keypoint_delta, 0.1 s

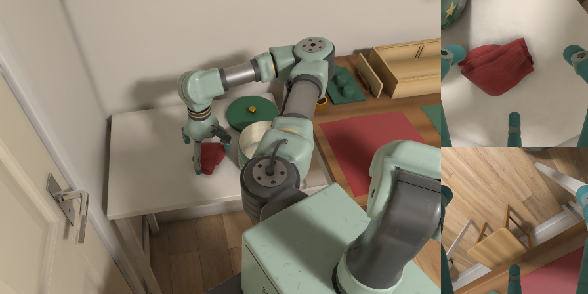R 435 730 400, 0 100 0, -50 0 87, 142, tips 0 -82 147, 71 41 147, -71 41 147. L -80 811 690, 0 100 0, -21 0 -98, 120, tips 0 68 147, 59 -34 147, -59 -34 147. Base. Camera 884, -3 75 66, 100 4 0

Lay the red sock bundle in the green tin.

R500500500500500500500500500 L502498504502499495496499506t500500500i500500500m500500500 B500500500
